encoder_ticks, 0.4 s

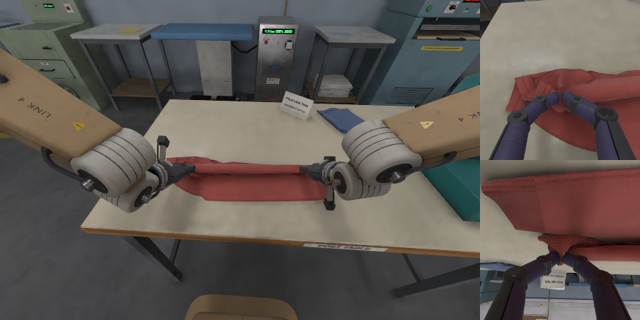R joints 117 17 -128 122 -62 -42 102, 493 -192 41, 72 0 -69, 0 100 0, 0, tips 0 -8 146, 0 8 146. L joints 120 14 -131 133 -68 -50 -65, 467 194 61, 78 -5 -62, -6 -100 0, 0, tips 0 9 146, 0 -7 146. Torso joints 383. Base. Camera 116 5 454, 70 4 -71, 6 -100 0
3377,2245,596,3437,1347,1576,3205,0,0,-8,146,0,8,146,3415,2210,561,3564,1278,1474,1306,0,0,9,146,0,-7,146,383,0,0,2048

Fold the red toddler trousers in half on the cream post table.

3378,2204,588,3505,1277,1549,3338,0,0,24,125,0,-33,114,3384,2159,527,3588,1226,1417,1414,0,0,-23,125,0,35,114,382,0,0,2048
